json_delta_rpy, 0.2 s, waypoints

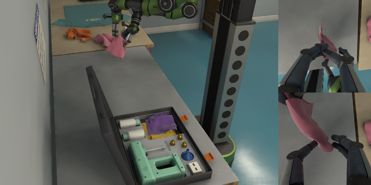R 487 -304 116, 55 0 -84, 13 -99 8, 35, tips 0 -26 146, 12 26 147, -12 27 147. L 543 -269 195, 9 1 -100, -25 -97 -4, 0, tips 0 -1 142, 12 2 146, -12 -12 145. Base. Camera 757 1422 884, -18 -81 -56, -98 21 0

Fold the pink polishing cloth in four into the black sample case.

{"right": {"grip": 0.21, "thumb": {"thumb_x": 0.0, "thumb_y": 5.0, "thumb_z": 0.0}, "index": {"index_x": 0.0, "index_y": -5.0, "index_z": 0.0}, "middle": {"middle_x": 0.0, "middle_y": -5.0, "middle_z": 0.0}}, "left": {"position": {"x": 0.0, "y": 0.0, "z": 0.1}, "thumb": {"thumb_x": 0.0, "thumb_y": -19.1, "thumb_z": -12.6}, "index": {"index_x": 0.0, "index_y": 18.2, "index_z": -10.5}, "middle": {"middle_x": 0.0, "middle_y": 12.3, "middle_z": -5.2}}, "base": {"forward": 0.0, "left": -0.1, "turn_left": 0.0}}
